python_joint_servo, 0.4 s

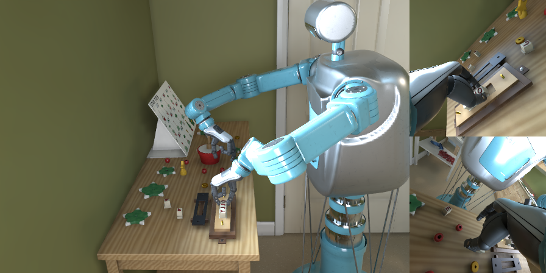R joints 82 16 -84 64 111 -97 -107, 459 -81 98, 0 0 -100, -91 41 0, 38, tips 15 10 124, 15 83 125, 6 44 74. L joints 86 45 -110 124 26 -73 97, 452 166 50, 2 0 -100, -100 -1 -2, 6, tips 15 -33 124, 15 -63 125, 7 -45 63. Torso joints 300. Base. Camera 373 1208 729, 11 -92 -38, -99 -9 -7
right.servo_j([1.437, 0.283, -1.466, 1.124, 1.945, -1.688, -1.875])
right.gripper.move(0.038)
right.move_thumb(0.015, 0.010, 0.124)
right.move_index(0.015, 0.083, 0.125)
right.move_middle(0.006, 0.044, 0.074)
left.servo_j([1.498, 0.793, -1.923, 2.168, 0.457, -1.269, 1.701])
left.gripper.move(0.006)
left.move_thumb(0.015, -0.033, 0.124)
left.move_index(0.015, -0.063, 0.125)
left.move_middle(0.007, -0.045, 0.063)
torso.move(0.300)
base.move(0.000, 0.000, 0.000)

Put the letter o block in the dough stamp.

right.gripper.move(0.037)
right.move_index(0.015, 0.082, 0.126)
left.servo_j([1.491, 0.790, -1.924, 2.159, 0.450, -1.264, 1.702])
left.gripper.move(0.000)
left.move_thumb(0.016, -0.040, 0.122)
left.move_index(0.016, -0.057, 0.123)
base.move(0.000, 0.000, 0.001)
